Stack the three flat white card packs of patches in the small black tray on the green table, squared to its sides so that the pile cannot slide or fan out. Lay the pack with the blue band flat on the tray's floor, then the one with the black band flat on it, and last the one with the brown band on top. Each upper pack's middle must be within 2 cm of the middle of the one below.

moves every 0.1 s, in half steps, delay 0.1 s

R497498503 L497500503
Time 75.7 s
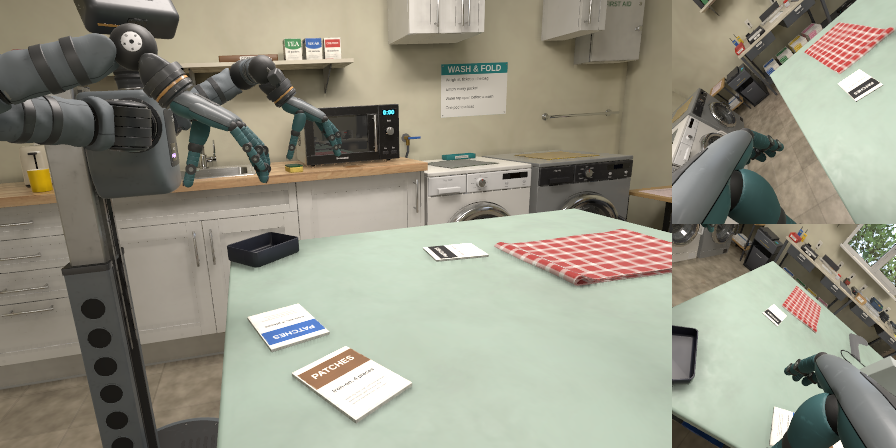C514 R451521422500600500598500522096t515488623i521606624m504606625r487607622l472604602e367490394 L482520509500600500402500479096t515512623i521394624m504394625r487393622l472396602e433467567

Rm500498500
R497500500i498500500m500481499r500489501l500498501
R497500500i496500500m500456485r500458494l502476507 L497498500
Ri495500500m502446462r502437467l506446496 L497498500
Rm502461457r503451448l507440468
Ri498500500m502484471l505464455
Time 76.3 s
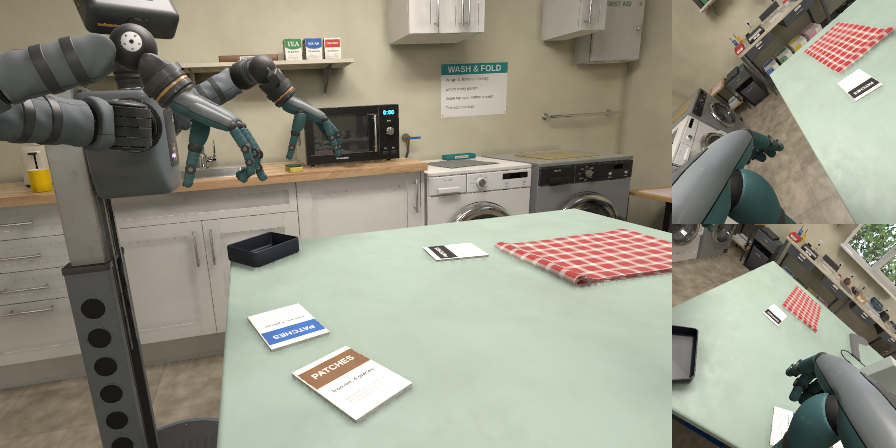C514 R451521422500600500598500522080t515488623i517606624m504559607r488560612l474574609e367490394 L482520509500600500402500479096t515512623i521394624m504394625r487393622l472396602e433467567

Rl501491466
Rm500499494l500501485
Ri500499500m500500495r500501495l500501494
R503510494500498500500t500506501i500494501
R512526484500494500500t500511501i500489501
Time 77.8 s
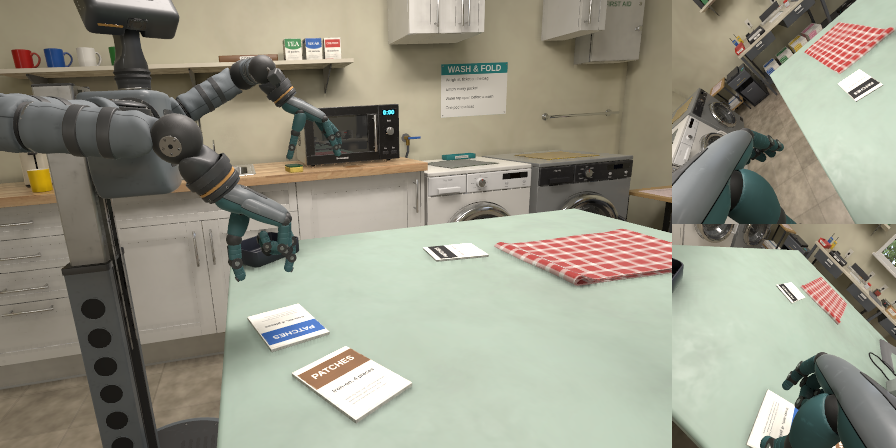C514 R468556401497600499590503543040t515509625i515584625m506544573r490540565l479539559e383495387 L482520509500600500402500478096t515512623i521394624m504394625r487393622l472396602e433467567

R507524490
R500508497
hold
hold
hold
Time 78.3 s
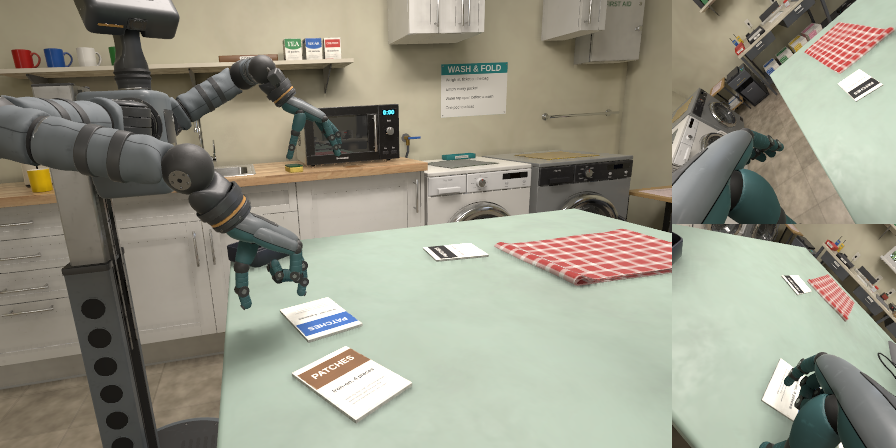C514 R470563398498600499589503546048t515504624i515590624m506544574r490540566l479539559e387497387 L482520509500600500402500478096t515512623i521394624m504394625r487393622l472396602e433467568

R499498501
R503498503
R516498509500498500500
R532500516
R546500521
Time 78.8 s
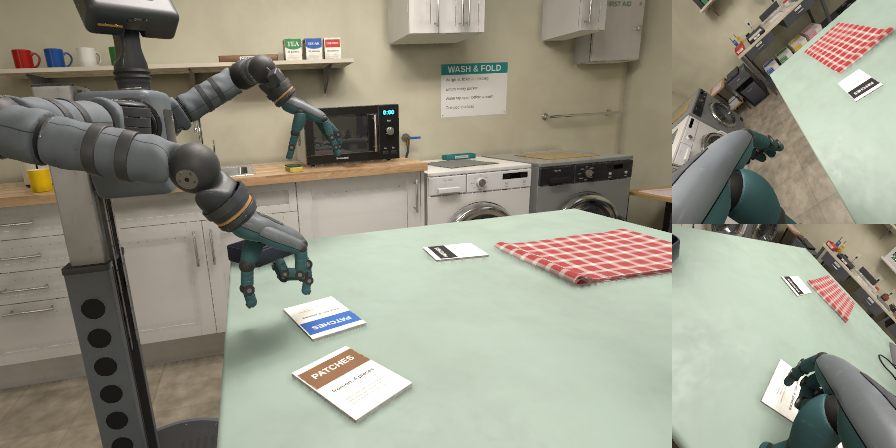C514 R473563399498600499588503546048t515504624i515590624m506544574r490540566l479539559e389497386 L482520509500600500402500478096t515512623i521394624m504394625r487393622l472396602e433467567

R552500524
R543500521
R527500515
R513498507
hold
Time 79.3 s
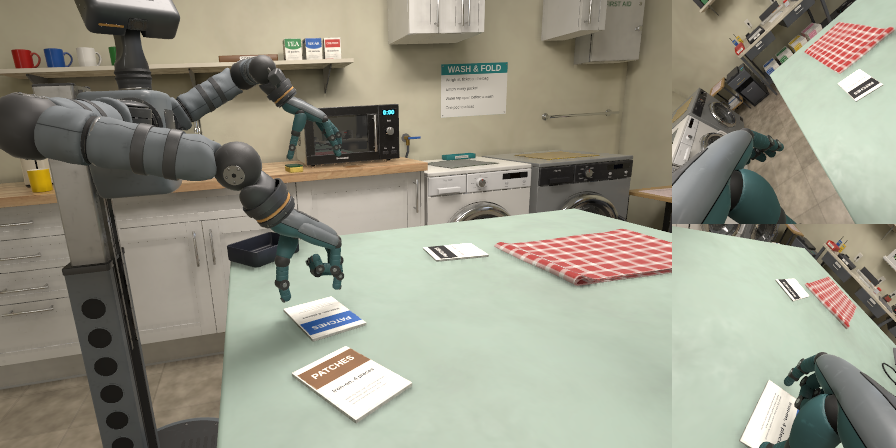C514 R484563403497600499588503547048t515504624i515590624m506544574r490540566l479539559e401498386 L483520509500600500402500478096t515512623i521394624m504394625r487393622l472396602e433467567

hold
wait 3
R494498503
hold
hold
R497500503
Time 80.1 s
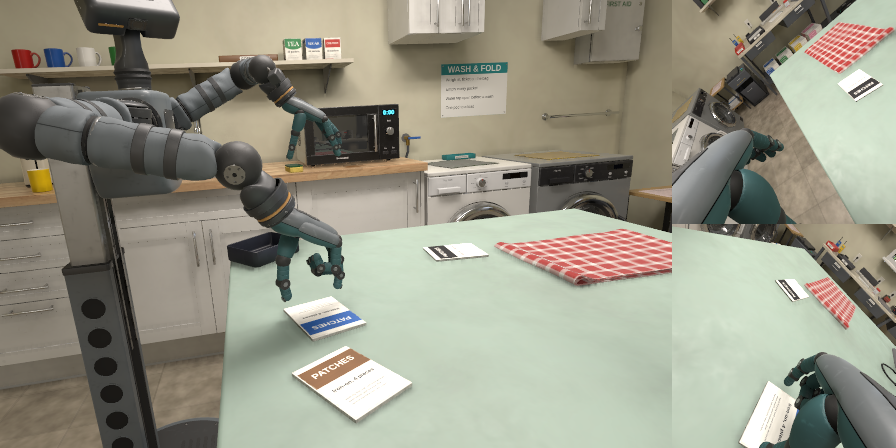C514 R484563404498600499588503547048t515504624i515590624m506544574r490540566l479539559e401498386 L483520509500600500402500478096t515512623i521394624m504394625r487393622l472396602e433467568

R494512503
R492526503
R494528503
R496524502
R497512500
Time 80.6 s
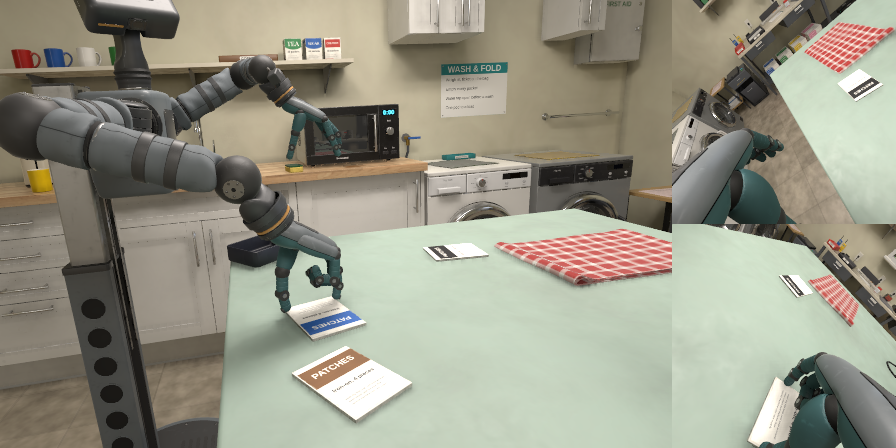C514 R484568404497600499588503546048t515504624i515590624m506544574r490540566l479539559e402498386 L482520509500600500402500478096t515512623i521394624m504394625r487393622l472396602e433467568

hold
Rt499500500
hold
R496506502t500501499i500497496
R496508502t500505493i499495492
R496508502i499494493
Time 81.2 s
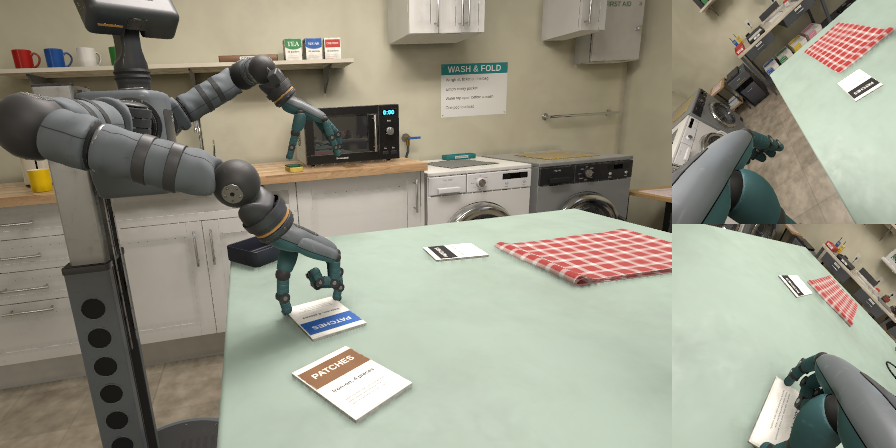C514 R484569404499600499589502546048t515504623i515589623m506544574r490540566l479539559e402498386 L482520509500600500402500479096t515512623i521394624m504394625r487393622l472396602e433467567

Rt500504493i500499501
Rt500505501i501492502
Rt500511502i502485501m500500497r500501498l500500498
Rt501516502i502480498r500500497l501500497
Rt501518499m500500497r500500497
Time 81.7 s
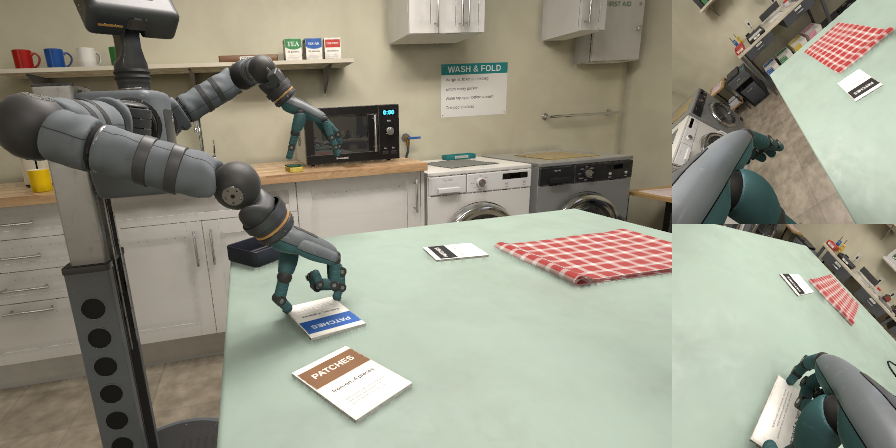C514 R484569404498600499589502546046t515505619i515589619m506544573r490540565l479539559e402498386 L482520509500600500402500478096t515512623i521394624m504394625r487393622l472396602e433467567

R496502502m500500497r500500497l501501497
R494500503m500500497r500500497
R493482507501496501500m500500497r500500497l500500498
R489462517503488503500t500516497m500500497r500500497l500500498
R477448539504470504500
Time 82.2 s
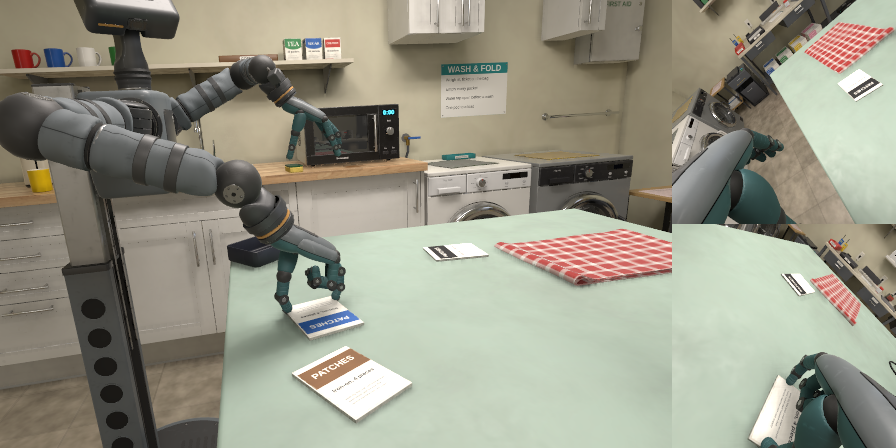C514 R483568404497600499588503548044t517507621i515589619m506544568r490540561l479540555e402498386 L483520509500600500402500478096t515512623i521394624m504394625r487393622l472396602e433467567

R466442559506454505500t498515497m500500497r500501497l500501498e501506499
R461444571507444507500e511508500
R458450573506440508500e524506501
R460462575503438511500m500501498r499501499l500501499
R460474575502438513500
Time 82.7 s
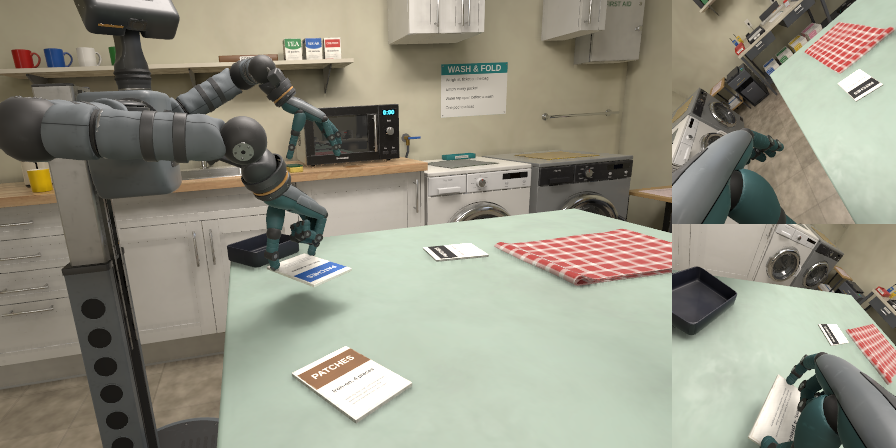C514 R475554419491600501560504580044t516509621i515590619m506544564r491541557l479541552e402499386 L482520509500600500402500478096t515512623i521394624m504394625r487393622l472396602e433467568

R460486572500438514500
R460492572499438513500t498514497r500502499
R460496572499438513500
R461496571499440513500
R461496571498440514500
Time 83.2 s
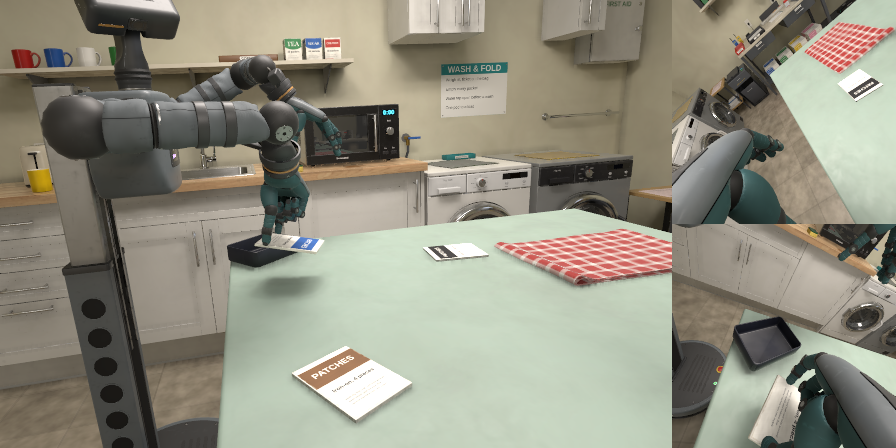C514 R464550439481598492504509600044t516509622i515590619m506545563r490543556l478542551e417499389 L483520509500600500402500478096t515512623i521394624m504394625r487393622l472396602e433467567

R461498571498440514500e582500536
R461498571499440513500e582498544
R461496571498440511500e582496553
R460498566498442511500
R465498561499446510500
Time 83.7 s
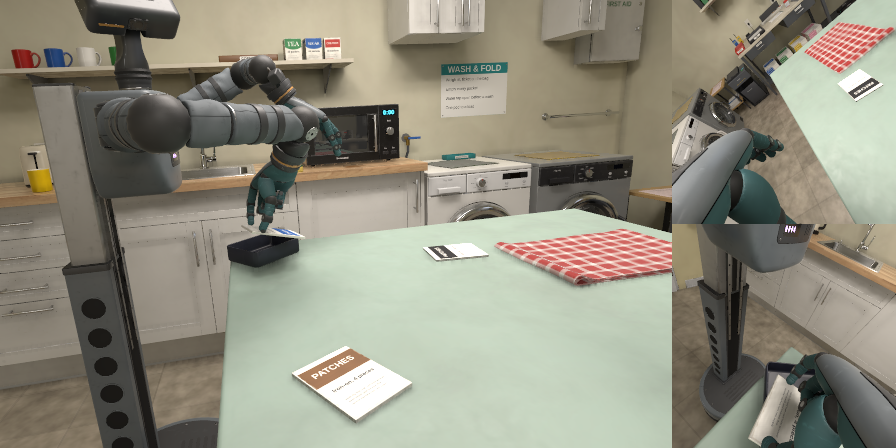C514 R454550457477595477447508585044t516509622i515590619m506545563r490543556l478542551e438499400 L483520509500600500402500478096t515512623i521394624m504394625r487393622l472396602e433467567

R472498548499460510500
R481498532500474506500
R489498514500488503500
hold
hold
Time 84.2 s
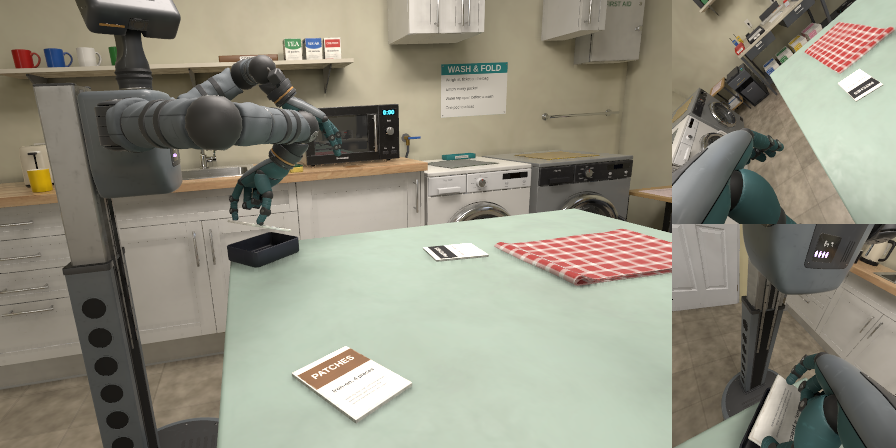C514 R448549468480593469422504562044t515509622i515590619m506545563r490543556l478542551e451500412 L482520509500600500402500478096t515512623i521394624m504394625r487393622l472396602e433467567

hold
R503512506499498501500
R507524510497496503500
R506528508497496503500
R502524504
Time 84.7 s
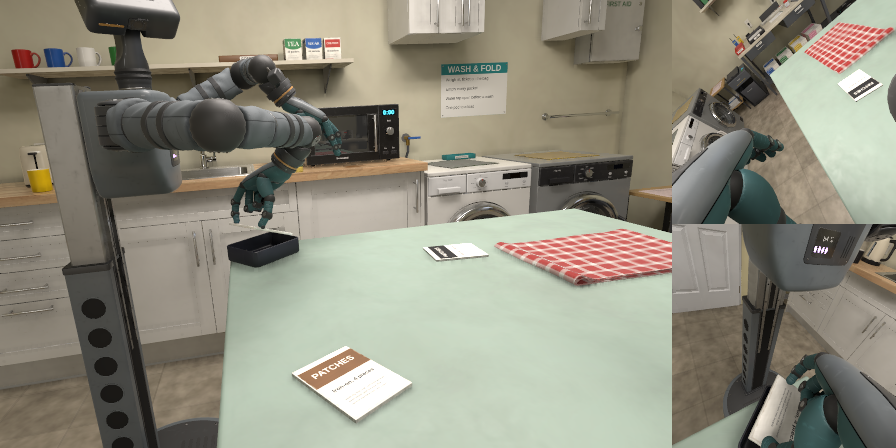C514 R449552468479592468421503561044t515509622i515590619m506545563r490543556l478542551e452501414 L482520509500600500402500479096t515512623i521394624m504394625r487393622l472396602e433467567

R499524504
R499524504
R499522501
R500520503
R499512504
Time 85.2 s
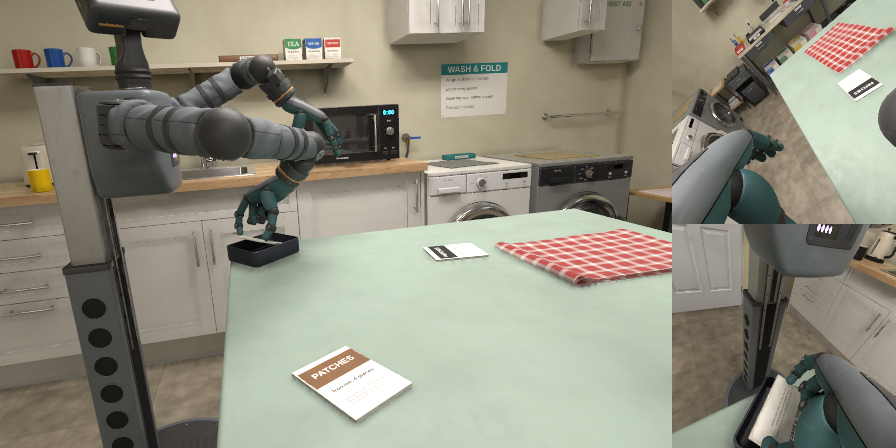C514 R449559469478592467420503560044t515509622i515590619m506545563r490543556l478542551e453504415 L482520509500600500402500478096t515512623i521394624m504394625r487393622l472396602e433467567

hold
Rt497514497i502479498
R497498500
Rt498511498i502484499
Rt501503500i500495500
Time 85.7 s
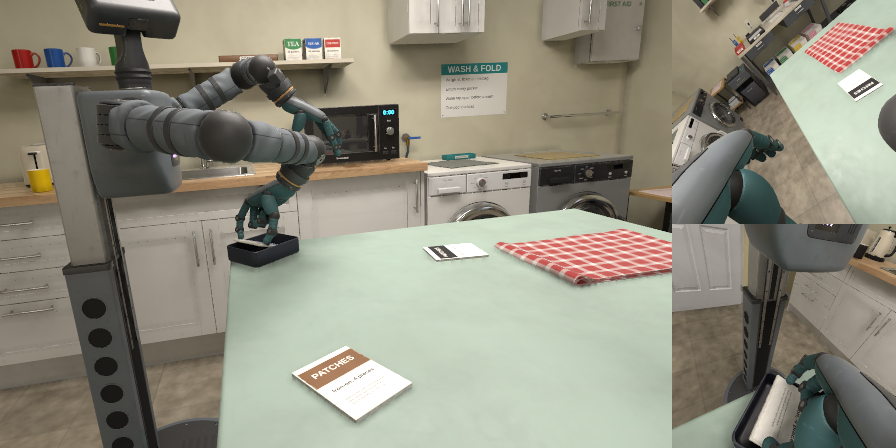C514 R449561469479592467421503561044t514509622i515590620m506545563r490543556l478542551e453505416 L482520509500600500402500478096t515512623i521394624m504394625r487393622l472396602e433467567

Rt502499501i499501501
Rt501499502i499502502
Rt497499502i500502503
Rt500498501i500501504m500499504r500498504l500498502
Rt501498500i500498502m500498507r500499503l501497503
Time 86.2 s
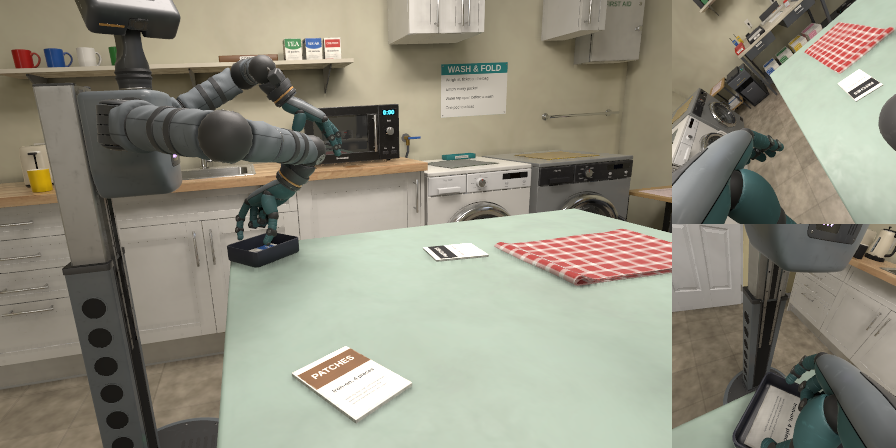C514 R449560469479592467420503561046t514507623i515592622m506545563r490543556l478542551e453505416 L482520509500600500402500478096t515512623i521394624m504394625r487393622l472396602e433467567

R499494501t502498500i500497501m500498507r500498507l501498505
R501472501m500500505r500499505
R508450500503504497500t500499500m500501504r500499505e500476497
R537454496508510488500t500499500r500500502l500500502e494474489
R565470492512514481500m500500502r500500502e491480486
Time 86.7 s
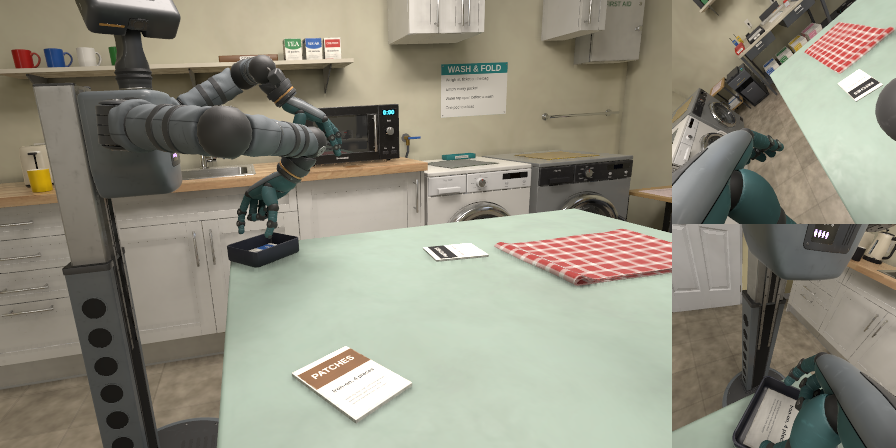C514 R450556469479592468421503561047t515505624i515590624m506543571r490541563l479539556e453502415 L483520509500600500402500478096t515512623i521394624m504394625r487393622l472396602e433467567

R580486490515518475500t500499500m500500501l500500502
R585498489516520474500
R585504489516518474500l500500501
R585504492516518474500
R585502492515520473500
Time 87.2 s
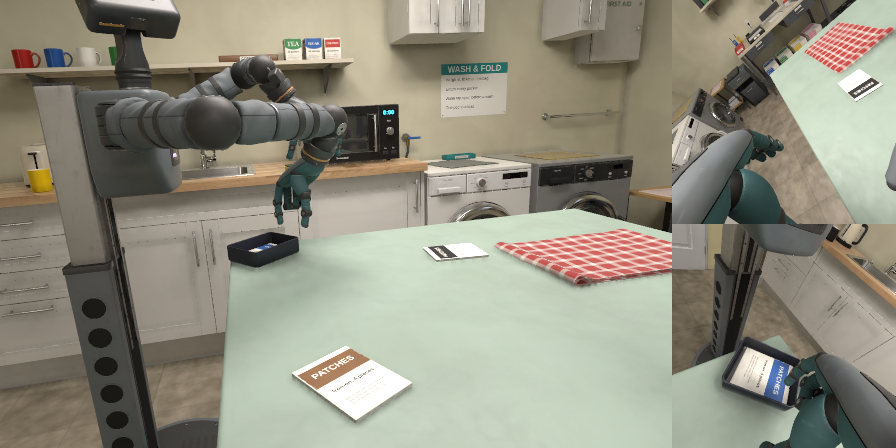C514 R471551467493598483432508573048t515504624i515590624m506543574r490541566l478539559e450500411 L483520509500600500402500479096t515512623i521394624m504394625r487393622l472396602e433467567

R583502490515520473500
R583504490516518474500e503500503
R583506490518518473500
R585504492518518473500
R585504492516520474500
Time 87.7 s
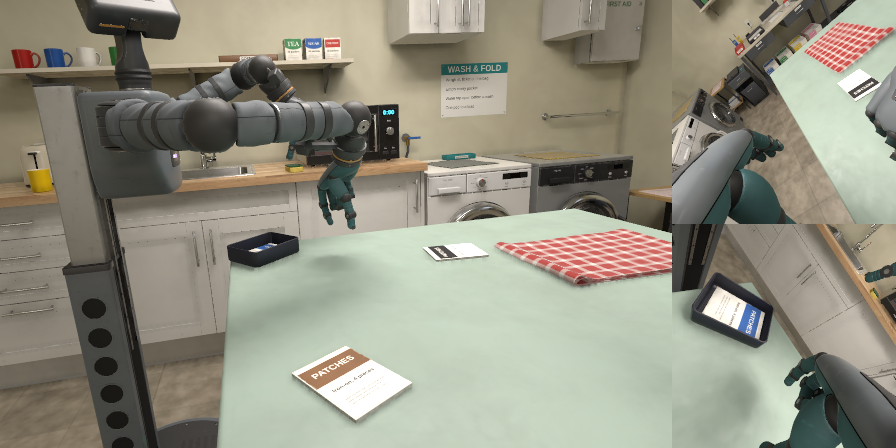C514 R498553465518598499451510587048t515504624i515590624m506543574r490541566l478539559e450501411 L482520509500600500402500479096t515512623i521394624m504394625r487393622l472396602e433467567

R583504493515520473500
R583504493515520473500
R580508493515518473500
R580514493515518473500
R578524493513520471500e512522525
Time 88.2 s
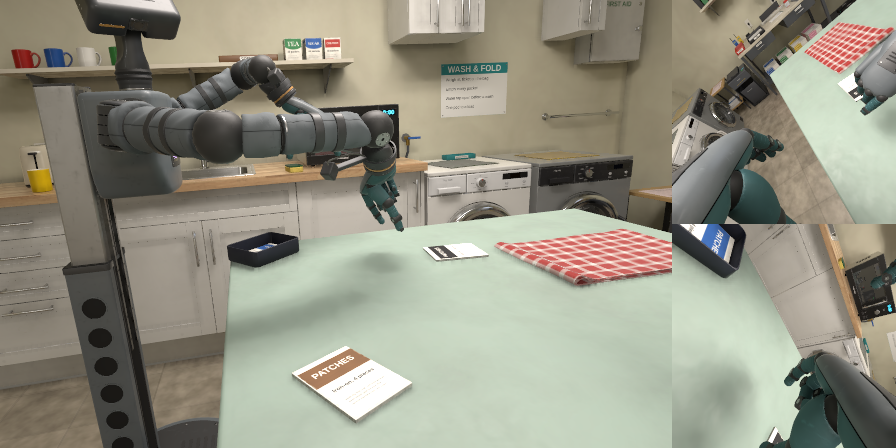C514 R523554462542590507470506595048t515504624i515590624m506543574r490541566l478539559e452505414 L483520509500600500402500478096t515512623i521394624m504394625r487393622l472396602e433467567

R571534495509520470500
R557532498505516474500
R540528502504512481500
R518514501502508489500
R501504501
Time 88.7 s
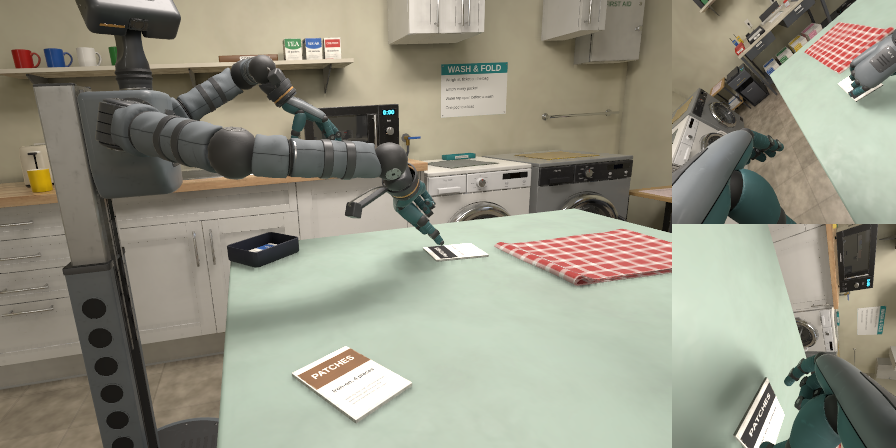C514 R542561461562579506486503599048t515504624i515590624m506543574r490541566l478539559e455512420 L483520509500600500402500478096t515512623i521394624m504394625r487393622l472396602e433467567

hold
hold
hold
hold
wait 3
R494514503
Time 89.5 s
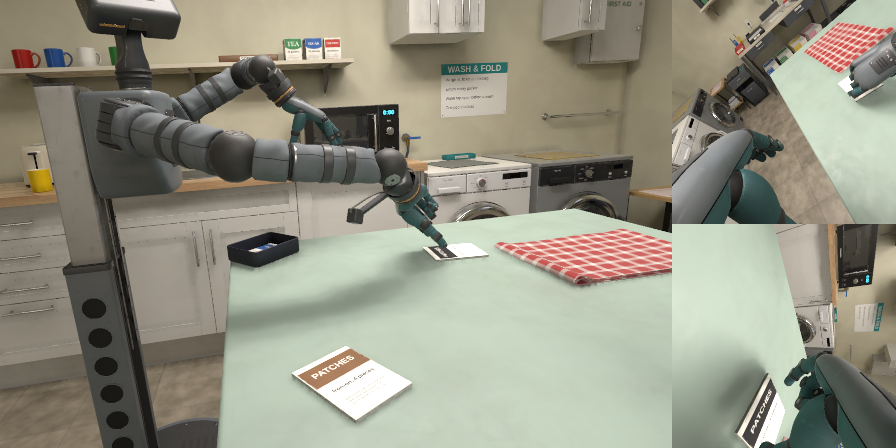C514 R543563461564576505488503599048t515504624i515590624m506543574r490541566l478539559e455513420 L483520509500600500402500478096t515512623i521394624m504394625r487393622l472396602e433467567

R493530504
R496534504
R497524503
R496512502
hold
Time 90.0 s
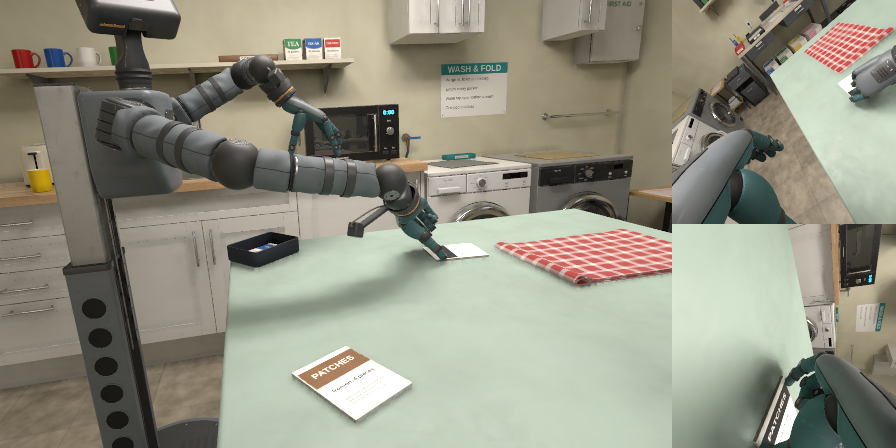C514 R543569461564576506488502599048t515504624i515590624m506543574r490541566l478539559e455516422 L482520509500600500402500478096t515512623i521394624m504394625r487393622l472396602e433467567

Ri501500501
hold
Rt501501499i501496496
R496506502t500505493i501495493
Ri500495493
R494506500i500500501
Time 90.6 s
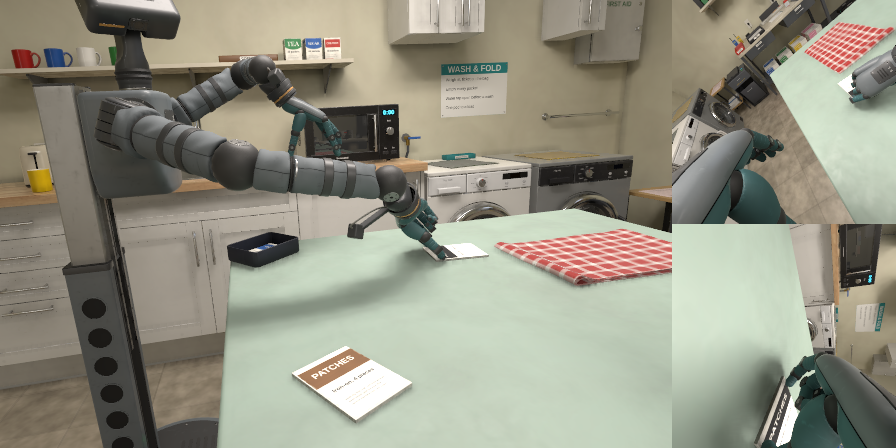C514 R543570461564576506488502599045t515506622i515587620m506543574r490541566l478539559e455517423 L483520509500600500402500479096t515512623i521394624m504394625r487393622l472396602e433467567

Rt500505502i501491500
Rt501510503i502484499m500500497r500500497l501501498
R496504502t502515502i503480497
Rt503518500i503483498m500500497r500500497l501501497
Rt503519498i502484497m500500497r500500497
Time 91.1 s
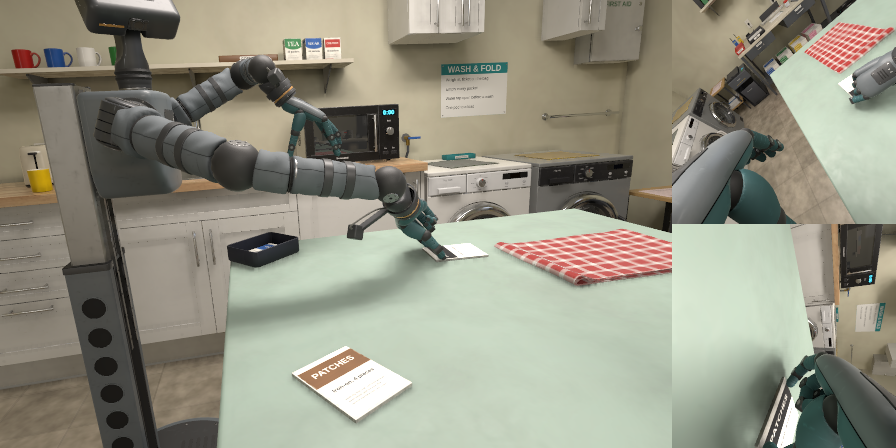C514 R543570461565576506488502599045t513505621i514586618m506543571r490541563l479540557e455517423 L482520509500600500402500478096t515512623i521394624m504394625r487393622l472396602e433467567

R494504500499500501500m500500497l500500498
Rm500500497r500500497l500500498
hold
R494500503t504517498m500500497r500501497l500501498
R487484502499498501500
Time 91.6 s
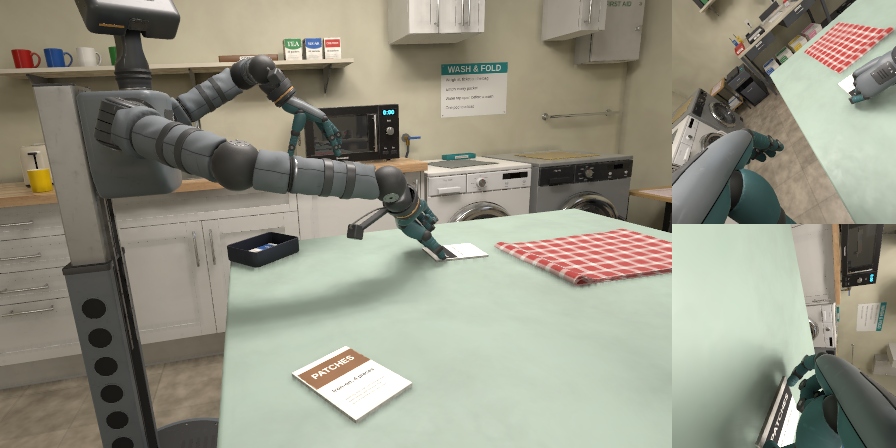C514 R543570461564576505489503599045t513506621i514588618m506544567r490541559l479540554e455517423 L482520509500600500402500479096t515512623i521394624m504394625r487393622l472396602e433467567

R473466502499496501500m500500497r500501498l500501498
R445454503500490503500
R417454504500484506500t500518498m500501498r499501498e464470439
R403458504499482507500e459466439
R398458506497482509500
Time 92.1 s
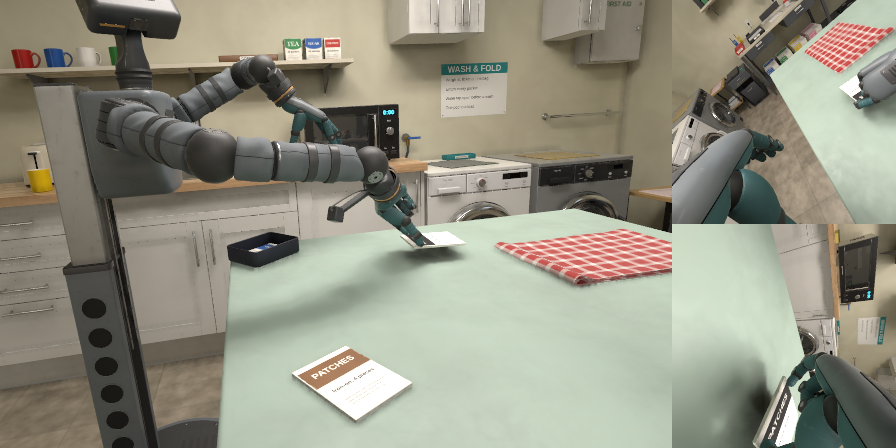C514 R530561461561578510480503598045t516506621i514587618m506544563r490542556l478541551e449511411 L482520509500600500402500478096t515512623i521394624m504394625r487393622l472396602e433467567

R398460506497480509500
R401462506497480509500
R398468506497478509500t499518498i503482498r500501500
R395476506497476509500
R395486506495476509500
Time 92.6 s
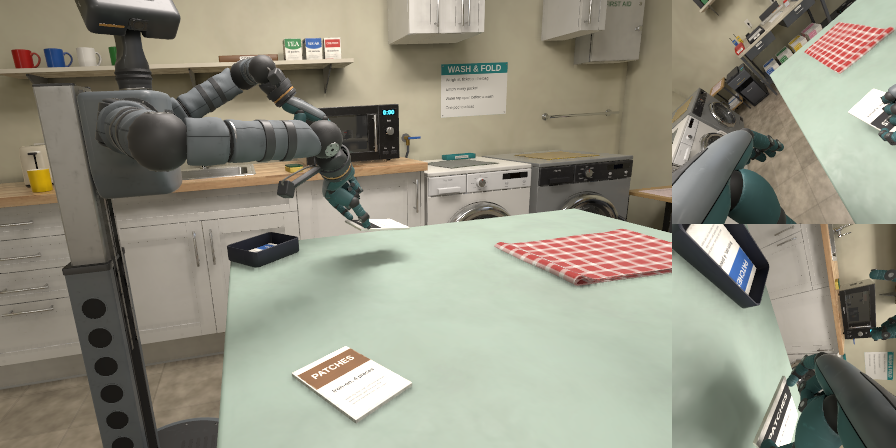C514 R502552463553583518461504592045t515506621i515587618m506545563r490543556l478541551e435505398 L482520509500600500402500478096t515512623i521394624m504394625r487393622l472396602e433467567

R394492508495474509500
R394496508493472510500
R395498506493472510500
R395498506495472509500
R395498506495474509500
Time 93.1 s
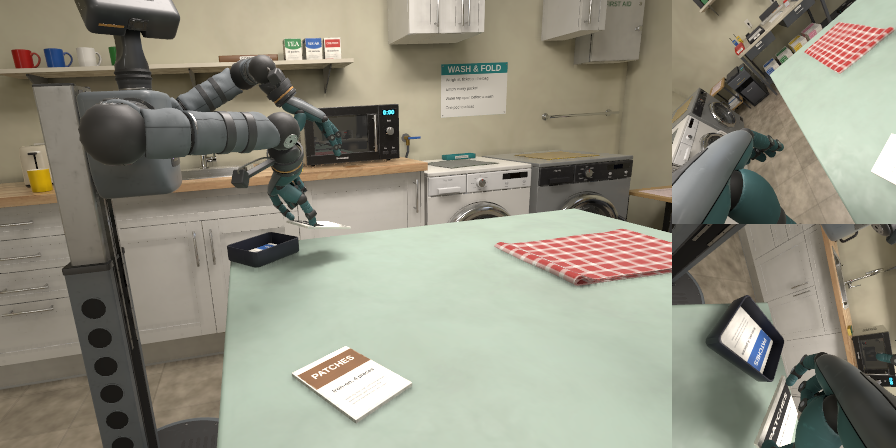C514 R476551464542587524442505581045t514506621i516587618m506545563r490543556l478541551e424501391 L482520509500600500402500478096t515512623i521394624m504394625r487393622l472396602e433467567

R395498506493474510500
R400498507493474510500
R420498507496480507500
R444498505496486504500
R470498502497492503500
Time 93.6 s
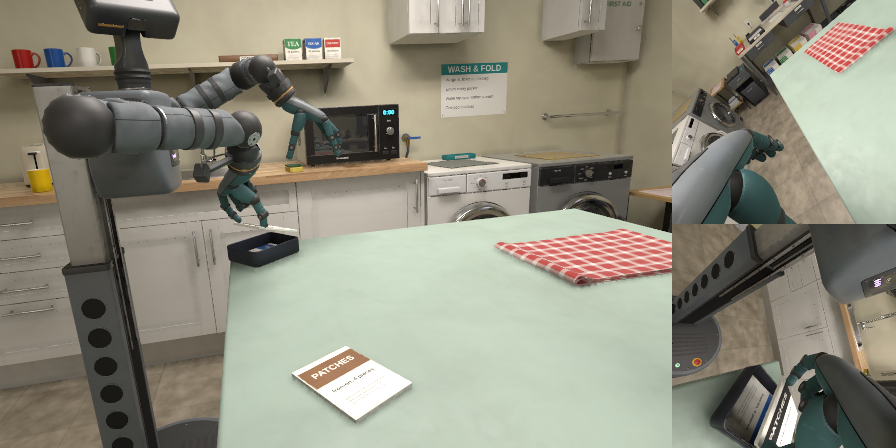C514 R449550466529591528424505565045t514506621i516588618m506545563r490543556l478541551e416499388 L482520509500600500402500479096t515512623i521394624m504394625r487393622l472396602e433467567

R490500502
hold
hold
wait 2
Rt502517498
R499500501
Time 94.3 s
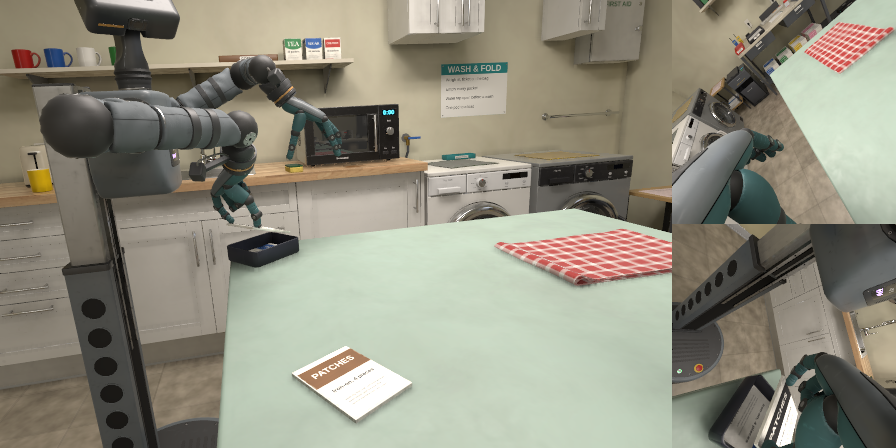C514 R445550466527592528422504562045t514506621i516588618m506545563r490543556l478541551e415498388 L482520509500600500402500479096t515512623i521394624m504394625r487393622l472396602e433467567

hold
hold
R499498501
hold
R500506503503500497500
R500522506507502496500
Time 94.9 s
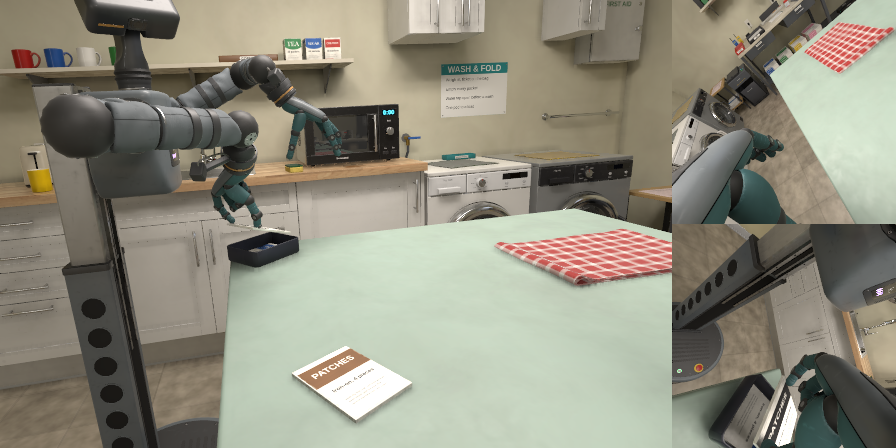C514 R446551466527592528422504562045t516506621i516587618m506545563r490543556l478541551e415498388 L482520509500600500402500478096t515512623i521394624m504394625r487393622l472396602e433467567

R502530507507502496500
R500530506
R502528504
R499528504
R499520504
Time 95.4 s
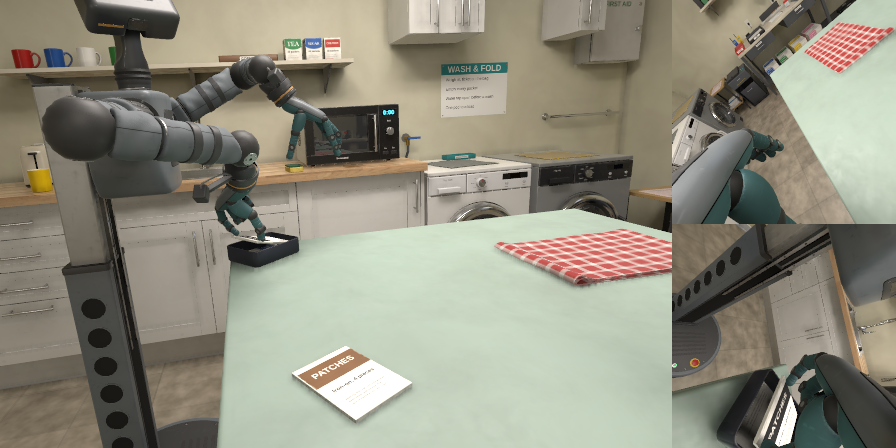C514 R447558467529590531423504563045t516506621i516587618m506545563r490543556l478541551e415499388 L483520509500600500402500478096t515512623i521394624m504394625r487393622l472396602e433467567

R497508503
R497502500
hold
hold
R499498501t500509499i500491499
R499496501t501500500i500500499
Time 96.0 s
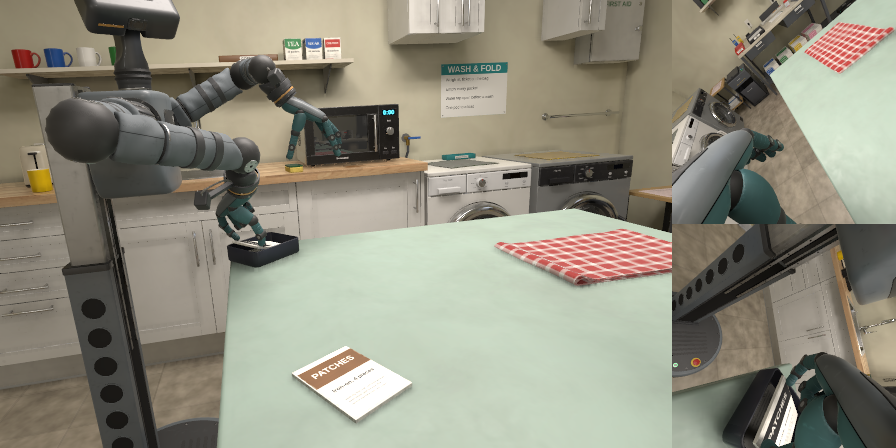C514 R447561467530590531423504563045t516506621i515587618m506545563r490543556l478541551e416500389 L482520509500600500402500478096t515512623i521394624m504394625r487393622l472396602e433467567

Rt501499502i500501502
Rt497498503i500502504
Rt498498503i500503506m500499502r500499502l500500502
Rt501499501i500501504m500499506r500497503
R499494501t501500500m500499508r500498506l501498505
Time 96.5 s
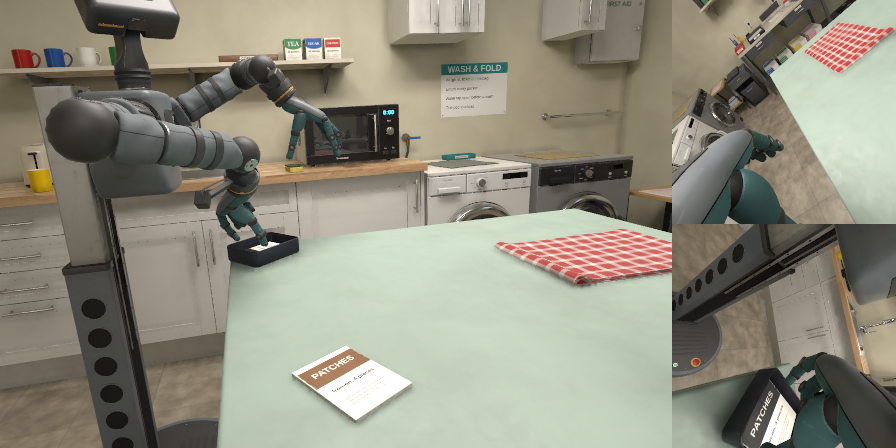C514 R447560467530590531423504563049t514504624i515591622m506544563r490543557l478541552e416500389 L482520509500600500402500478096t515512623i521394624m504394625r487393622l472396602e433467567

R499472499500502500500i500499501m500500506r500499505l501498504
R502450489500508500500m500500505r500500504l500500503
R516454460500522503500l500500502
R528472430500536506500m500500502r500500502l500500502e437484488
R535488410499544507500r500500502l501499502e435488491
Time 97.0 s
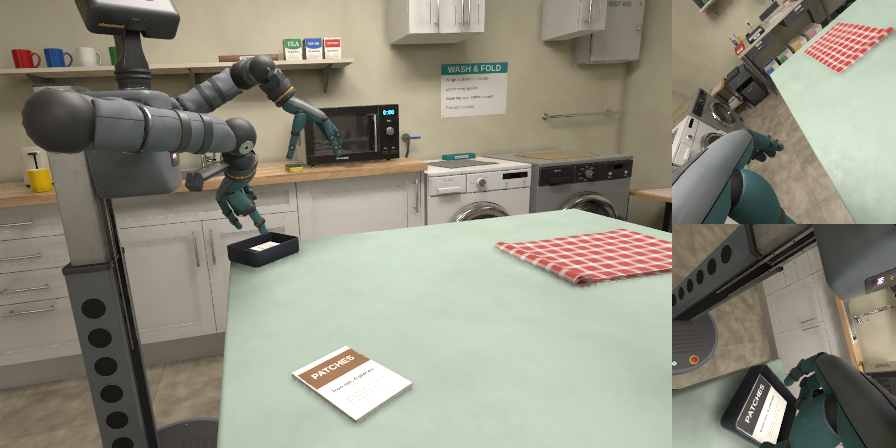C514 R450552460532591527431502572048t515504624i515590625m506543573r490540564l478540558e410497387 L482520509500600500402500478096t515512623i521394624m504394625r487393622l472396602e433467567

R538498404499546507500m500500501r500500502e442490495
R540504405499548507500
R540506405497548506500
R540504405497548506500
R539502403499548507500
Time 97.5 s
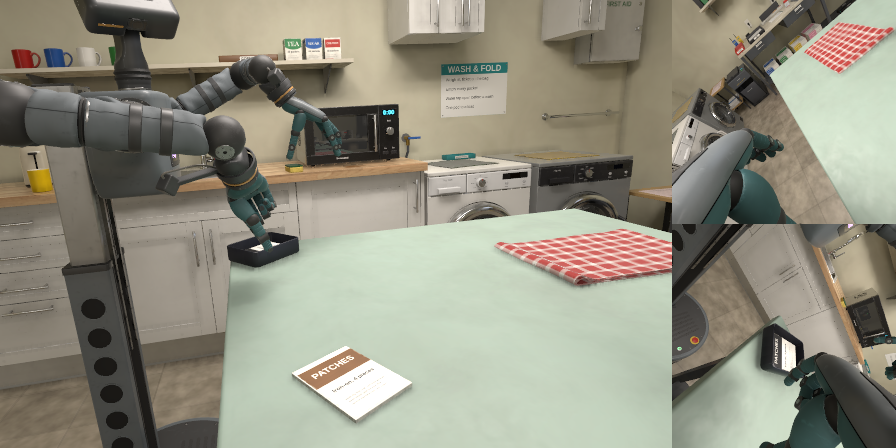C514 R461552433534593512469500595048t515504624i515590625m506543574r490540566l479539559e396494386 L483520509500600500402500479096t515512623i521394624m504394625r487393622l472396602e433467567

R539502403499548507500
R540504405497548506500
R541504404497548506500
R541502404499548507500
R541502404499548507500
